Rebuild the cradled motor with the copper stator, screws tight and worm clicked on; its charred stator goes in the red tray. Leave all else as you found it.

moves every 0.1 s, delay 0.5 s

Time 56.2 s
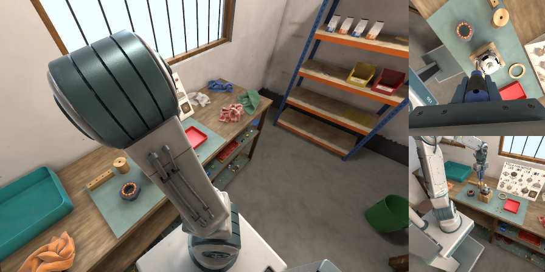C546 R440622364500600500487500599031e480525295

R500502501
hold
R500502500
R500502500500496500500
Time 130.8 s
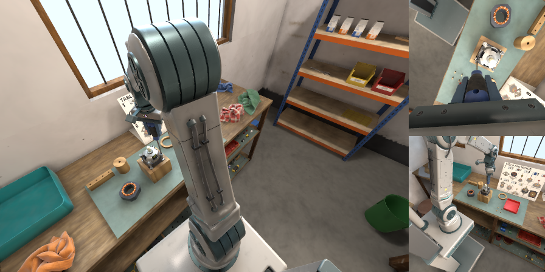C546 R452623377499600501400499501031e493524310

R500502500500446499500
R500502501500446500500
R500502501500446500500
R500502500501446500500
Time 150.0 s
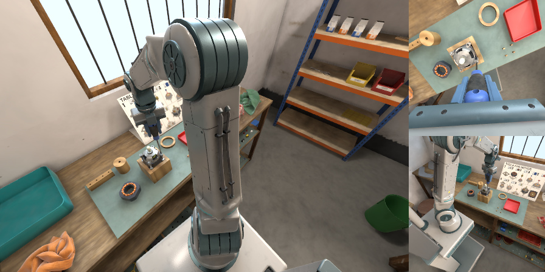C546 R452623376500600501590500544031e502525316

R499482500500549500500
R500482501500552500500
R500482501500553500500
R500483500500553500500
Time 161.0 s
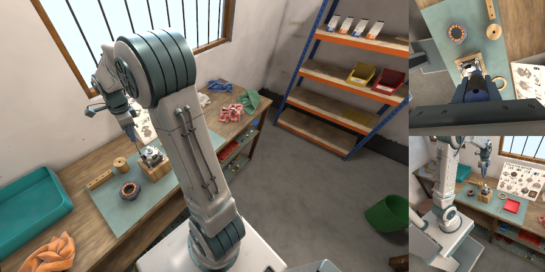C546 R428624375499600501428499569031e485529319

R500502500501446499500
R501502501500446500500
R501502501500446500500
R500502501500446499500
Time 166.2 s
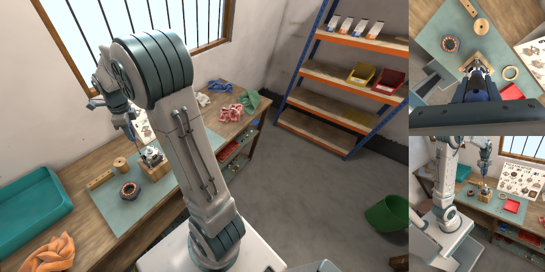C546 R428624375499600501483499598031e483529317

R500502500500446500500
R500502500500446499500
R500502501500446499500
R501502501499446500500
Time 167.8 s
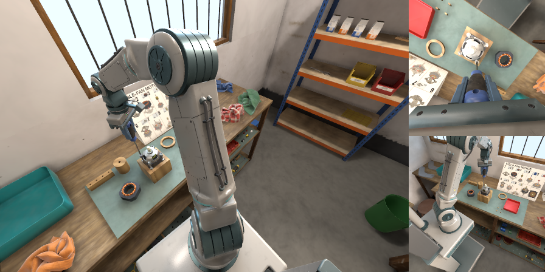C546 R428624375500600501505501400031e494531329

R500502501500446501500
R500502500500446501500
R500501500500450501500
R500498500500468500500
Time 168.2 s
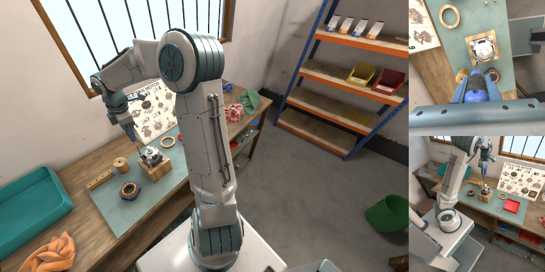C546 R428624375500600501582501442031e498533334

R500494501500492500500
R500494501500520500500
R501497500500542500500e494494489
R500499500500551500500
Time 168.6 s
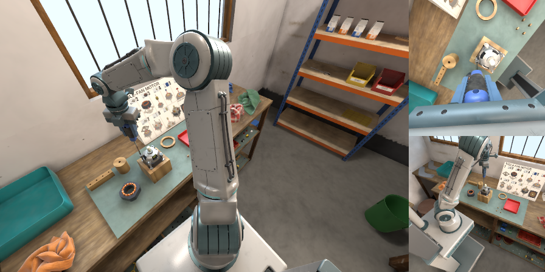C546 R428624375500600501599500516031e502536339

R500500500500552500500
R500499500500552500500
R500499500500553500500
R500500501500553500500
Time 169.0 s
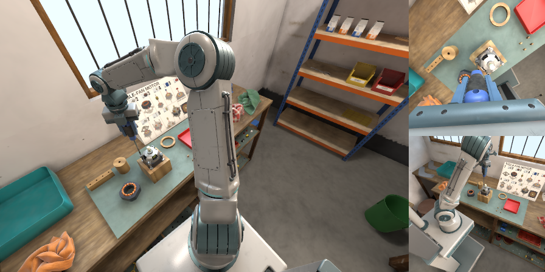C546 R428622375500600501600500503031e502535337

R500500500500553499500
R500500500500553499500
R501499500501552500500
R501499500500552500500e496497493
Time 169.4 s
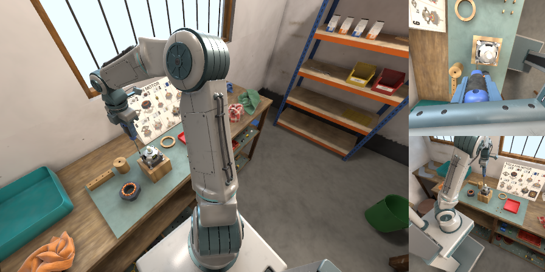C546 R428622375499600501573501431031e497532331

R501500500500553500500
R500500501500553500500
R500499500500553500500
R500499499500553500500
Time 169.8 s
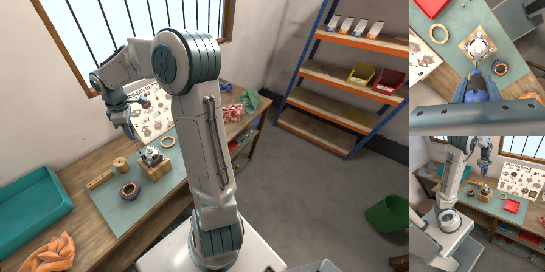C546 R428622376500600501501501400031e493530326

R500500499500553500500
R500500500500553500500
R500500500500553500500
R501500500500552500500
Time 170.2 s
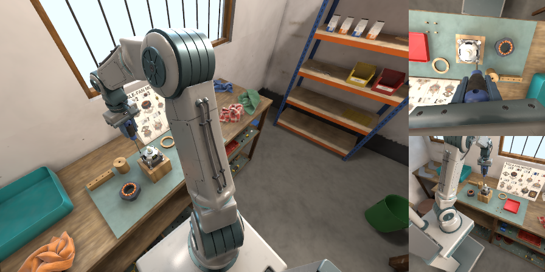C546 R428622376500600501429501429031e491529324

R500499500500552500500e497499496
R500499499500553500500
R500500500500553500500
R500500499500553500500
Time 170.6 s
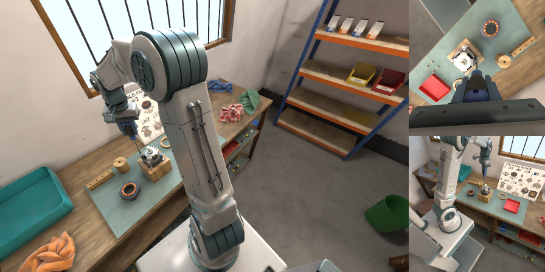C546 R428622375500600501401500512031e488529321

R500500500500549500500
R500504500500531500500
R500507500
R500506500
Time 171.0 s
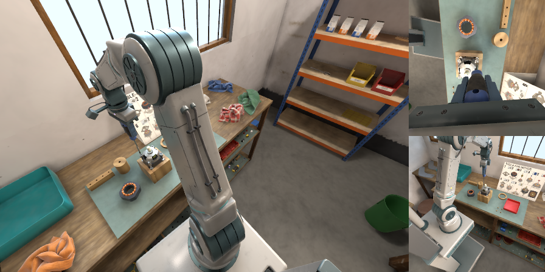C546 R428622375500600500431500573031e486529319

hold
hold
hold
R500502500500478500500
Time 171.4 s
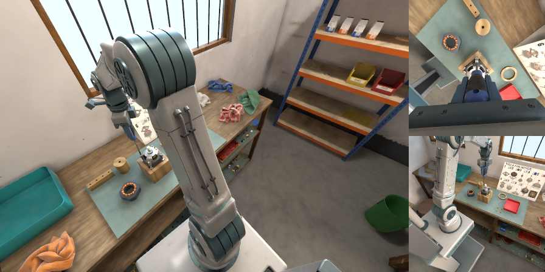C546 R428623375499600500482500598031e484529318

R500502499500456500500
R500502499500447500500
R500502500500446500500
R500502500500446500500e507502509
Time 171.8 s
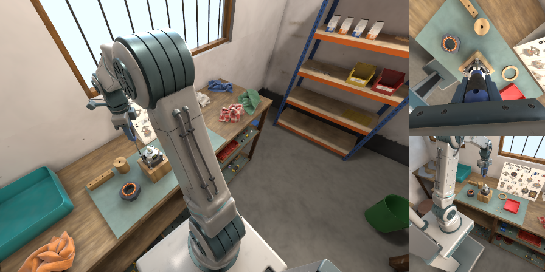C546 R428623375499600500478499598031e484529318

R500502500500446499500
R500502501500445500500
R500502501500445500500
R500502500500446500500
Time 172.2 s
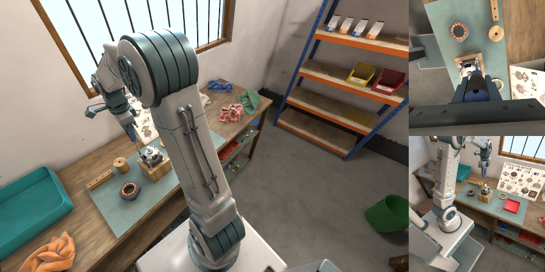C546 R428623375499600501416499554031e486529319

R500502500500446499500
R500502500500446499500
R500502501500446500500
R500502501500446500500e509503512
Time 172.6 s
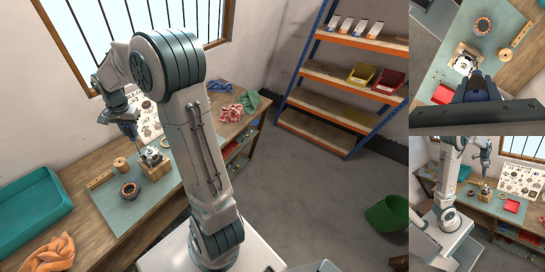C546 R428623375499600501401500487031e489529322

R500502501500446500500
R500502501500445500500
R500502500500445500500
R500502500500446500500
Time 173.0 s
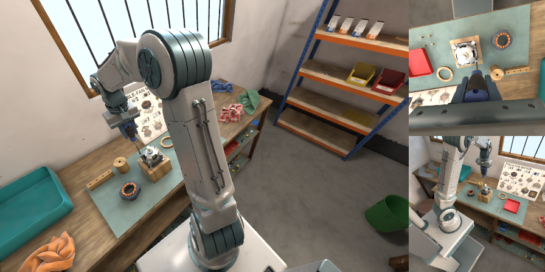C546 R428623375500600501440501420031e491530325

R500502500500446500500
R500502500500446500500
R500502500500446500500
R500502500500446500500e512508516
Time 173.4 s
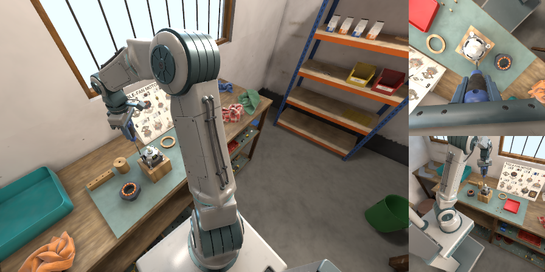C546 R428623375500600501526501403031e495531330

R500502500500446501500
R501502501499445501500
R500501500499449500500
R500498500500468500500
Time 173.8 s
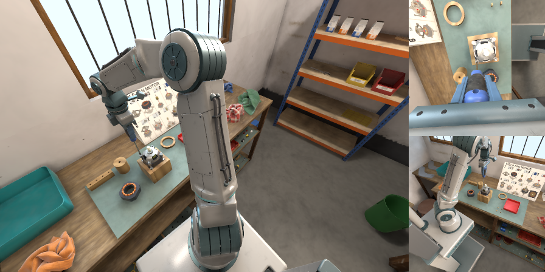C546 R428623375500600501582501443031e498533334

R500494500500492501500
R500494500500520501500
R500497501500541500500
R500499501500550499500
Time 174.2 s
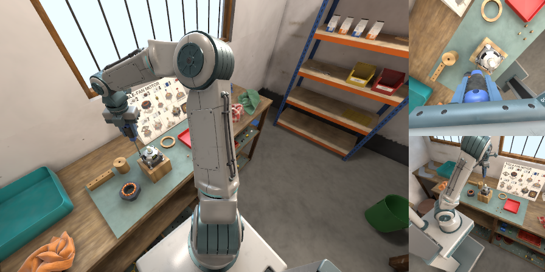C546 R428623375500600501599500517031e503536340

R500499501500553500500
R501499500500553500500
R501500500500553500500
R500500500500553500500e492496491
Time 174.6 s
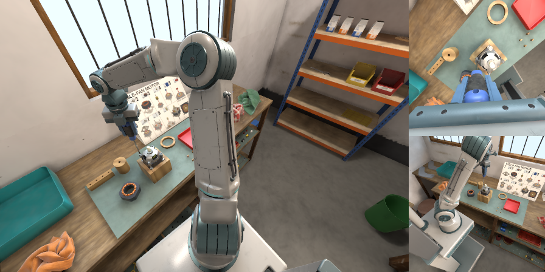C546 R428622375499600501599501485031e502535338

R500499500500552499500
R501500501500552499500
R500500500500553500500
R500499500500553500500
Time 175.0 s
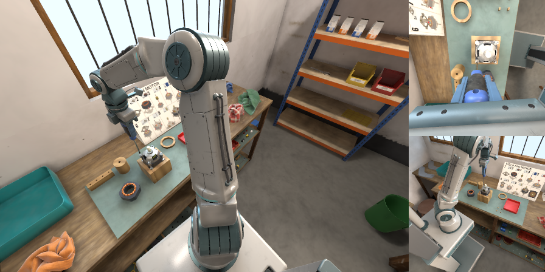C546 R428622375499600501558501419031e498532331

R500499500500553500500
R500500500500553500500
R501500500500553500500
R501500500500553500500
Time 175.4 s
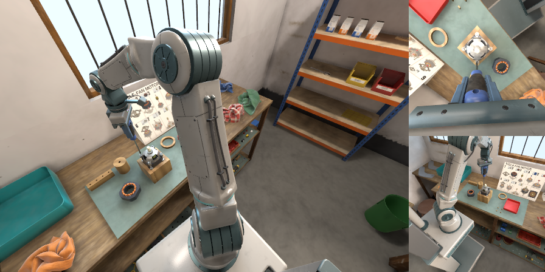C546 R428622375500600501482501402031e494530327

R501500500500552500500e496499495
R500500500500552500500
R500499500500553500500
R500499499500553500500
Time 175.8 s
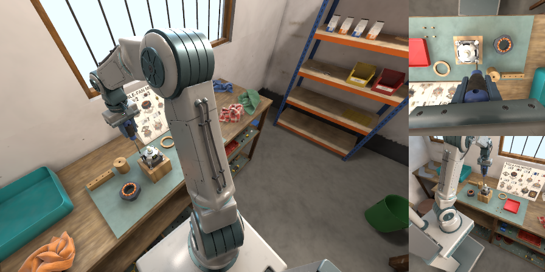C546 R428622375500600501423500436031e491529324

R500499499500553500500
R500500500500553500500
R500500500500553500500
R500500500500553500500
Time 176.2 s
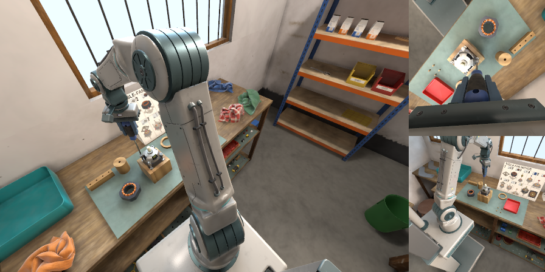C546 R428622375500600501401500510031e488529321

R500500499500549500500e497500498
R500504499500530500500
R501507500500511500500
R500506500
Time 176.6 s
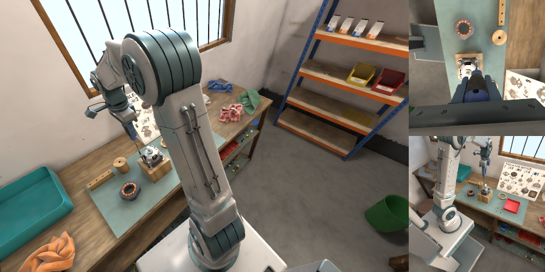C546 R428622375499600501438499579031e486528319

R500502500
hold
hold
R500502500500477499500
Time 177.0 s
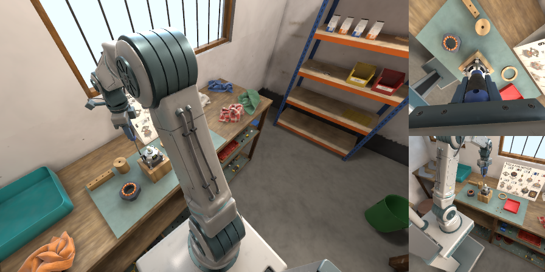C546 R428623375499600501481499598031e485529318

R500502499500455499500
R500502500500447500500
R501502500499446500500
R500502500499445500500
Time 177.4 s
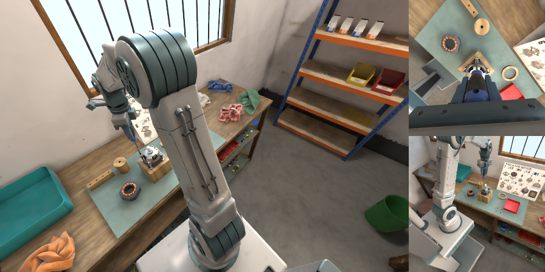C546 R428623375499600501477499597031e485529318

R500502500500445499500
R500502500500446500500
R501502501499446500500
R500502501500445499500e508503510
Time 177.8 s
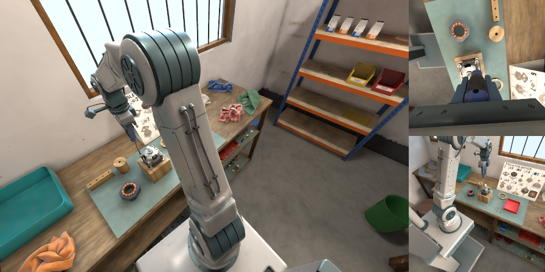C546 R428623375499600501421499561031e486529320

R500502500500445499500
R501502500500446500500
R501502501500446500500
R500502501500445499500
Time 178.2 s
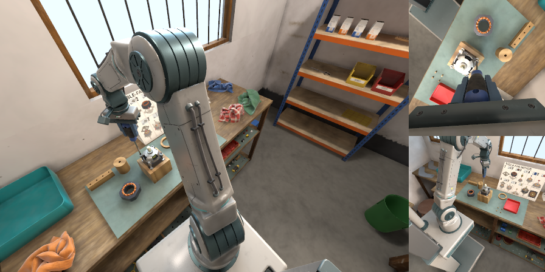C546 R428623375499600501401499485031e489529323

R500502501500445499500
R500502500500446500500
R500502500500446500500
R500502500500445500500e510505513
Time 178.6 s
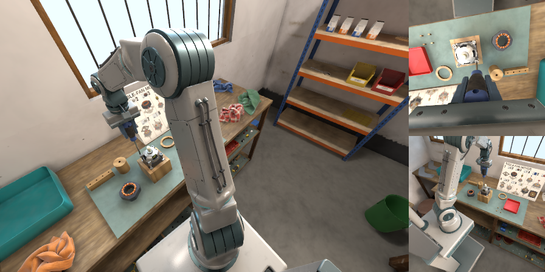C546 R428623375499600501442500419031e492530326

R500502500500445500500
R501502500500446500500
R500502500500446500500
R500502500500446500500
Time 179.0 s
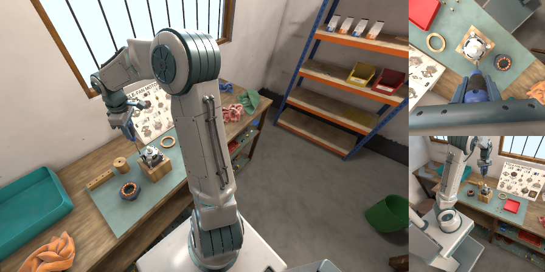C546 R427623375499600501519501402031e495531330

R500502500500445500500e513509517
R501502500500445501500
R501501501499449501500
R500498501499468500500
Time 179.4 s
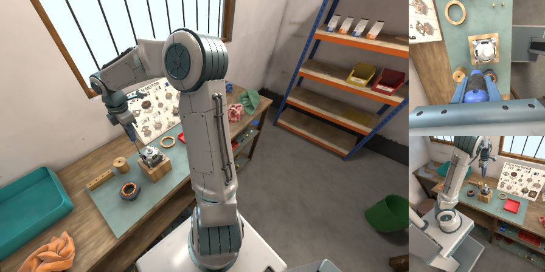C546 R428623375500600501584501445031e499533335

R500494500500492500500
R500494500500520500500
R501497500500542500500
R500499501500551500500
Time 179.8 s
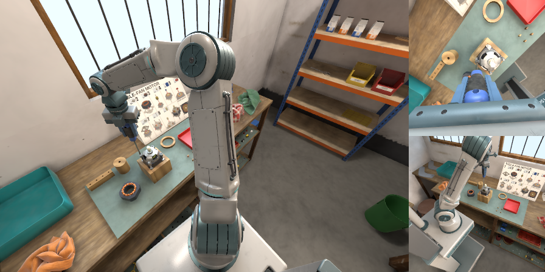C546 R428623375499600501598500521031e504537341

R500500501500552500500
R500499500500552500500
R500499500500553500500
R500500500500553500500
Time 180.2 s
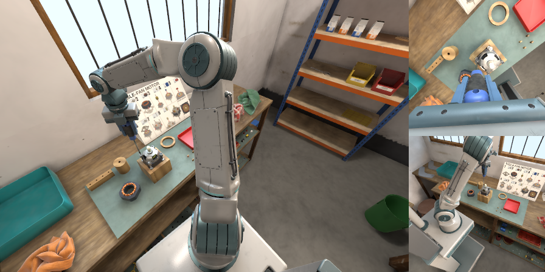C546 R428622375499600501599501488031e503535339

R500500500500553499500e492497492
R500499500500553499500
R501500501500552500500
R501500500500552500500
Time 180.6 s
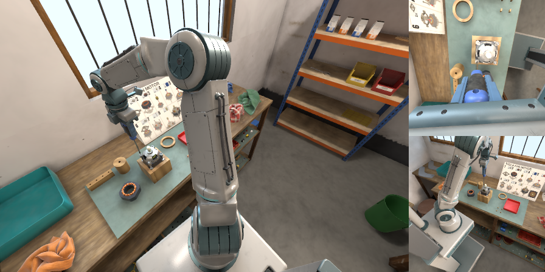C546 R428621375499600501569501427031e498532332

R500499500500553500500
R500499500500553500500
R500500500500553500500
R501500500500553500500
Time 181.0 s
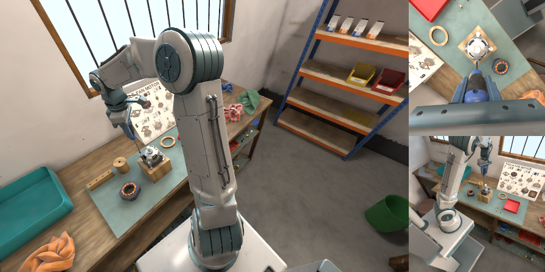C546 R428622375500600501496501400031e495530328

R501500500500553500500
R500500499500553500500e496499496
R500499499500553500500
R501499500500552500500
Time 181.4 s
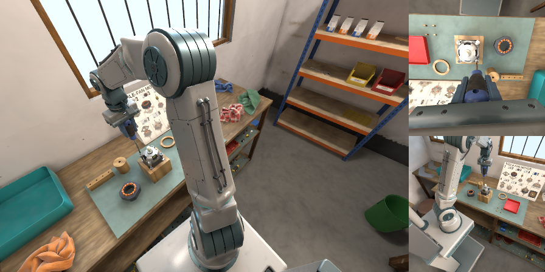C546 R428621376500600501419500441031e491529324

R500500500500552500500
R500500499500553500500
R500499500500553500500
R500499500500553500500
